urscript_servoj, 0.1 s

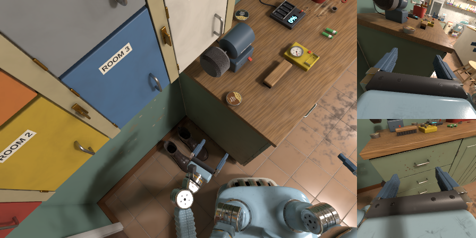R joints -14 -50 -11 128 17 39 128, 321 -260 852, 85 46 -26, 50 -86 9, 94. L joints -11 -46 -16 123 35 45 116, 325 272 882, 81 -57 -15, -57 -82 5, 94. Torso joints 159. Camera 146 316 1781, 33 10 -94, 0 -99 -11
servoj([-0.2511, -0.8719, -0.1970, 2.2290, 0.2889, 0.6794, 2.2363]) # right
rq_move(0) # right
servoj([-0.1934, -0.8059, -0.2803, 2.1420, 0.6080, 0.7934, 2.0313]) # left
rq_move(0) # left
set_torso([0.159])

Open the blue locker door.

sync()
